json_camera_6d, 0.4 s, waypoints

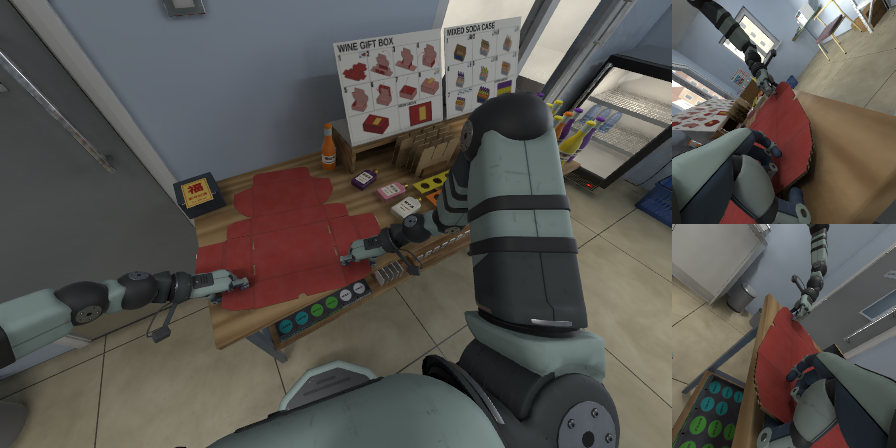R 56 117 626, -22 61 76, -97 -9 -20, 28, tips 13 11 90, 13 67 91, 5 37 62, -9 34 55. L -260 180 577, 19 52 83, -87 48 -10, 28, tips 12 -11 90, 13 -67 91, 5 -37 63, -8 -33 55. Base. Camera 1369, 0 -62 -79
{"right": {"position": [0.056, 0.117, 0.626], "rotation": [0.052, 0.787, -0.615, -0.974, -0.095, -0.204], "gripper": 0.028, "thumb": [0.013, 0.011, 0.090], "index": [0.013, 0.067, 0.091], "middle": [0.005, 0.037, 0.062], "ring": [-0.009, 0.034, 0.055]}, "left": {"position": [-0.260, 0.180, 0.577], "rotation": [0.450, 0.710, -0.541, -0.874, 0.476, -0.101], "gripper": 0.028, "thumb": [0.012, -0.011, 0.090], "index": [0.013, -0.067, 0.091], "middle": [0.005, -0.037, 0.063], "ring": [-0.008, -0.033, 0.055]}, "base": [0.000, 0.000, 0.000]}

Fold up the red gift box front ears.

{"right": {"position": [0.052, 0.114, 0.620], "rotation": [0.054, 0.789, -0.612, -0.995, 0.094, 0.033], "gripper": 0.028, "thumb": [0.013, 0.011, 0.090], "index": [0.013, 0.067, 0.091], "middle": [0.005, 0.037, 0.062], "ring": [-0.009, 0.034, 0.055]}, "left": {"position": [-0.256, 0.175, 0.572], "rotation": [0.452, 0.709, -0.541, -0.888, 0.303, -0.345], "gripper": 0.029, "thumb": [0.013, -0.010, 0.090], "index": [0.013, -0.067, 0.091], "middle": [0.005, -0.037, 0.063], "ring": [-0.008, -0.033, 0.055]}, "base": [0.000, 0.000, 0.000]}
